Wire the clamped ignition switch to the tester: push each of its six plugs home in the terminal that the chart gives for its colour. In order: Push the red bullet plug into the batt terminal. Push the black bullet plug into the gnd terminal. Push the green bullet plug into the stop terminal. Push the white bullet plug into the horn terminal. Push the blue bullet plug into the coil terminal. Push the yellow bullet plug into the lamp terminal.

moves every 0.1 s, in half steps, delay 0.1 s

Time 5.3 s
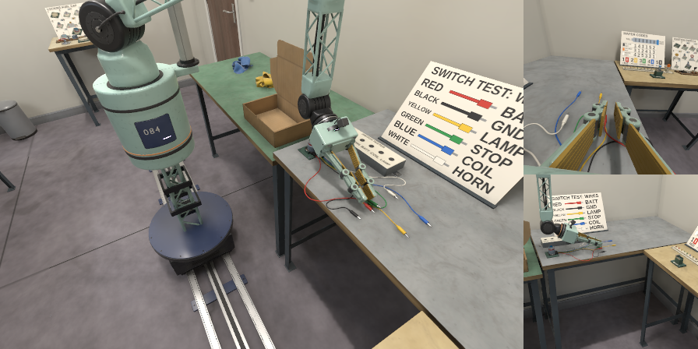C542 R567641381536541416408501461018e531489454

hold
hold
R498500496
hold
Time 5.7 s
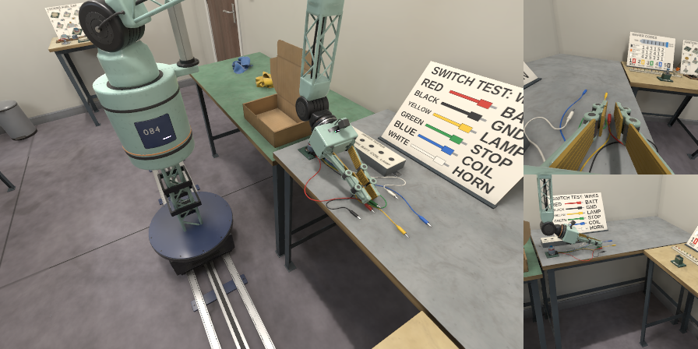C542 R568641381538541417409500458018e531489452

hold
hold
R501508493500498500494
R503518487500496500500
R505522488500496500500
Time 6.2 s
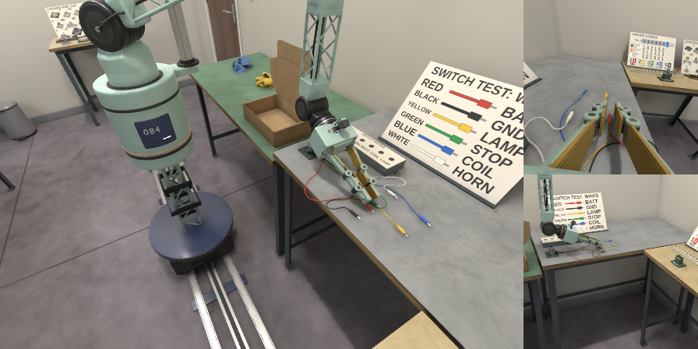C542 R568642380539541417409500458018e531491450

R502518494
R500510497
hold
hold
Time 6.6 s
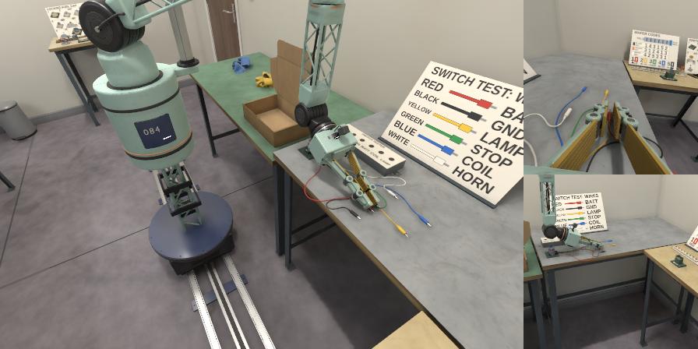C542 R568646379540541418410500456012e531493449

hold
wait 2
R500500500500500500495
hold
hold
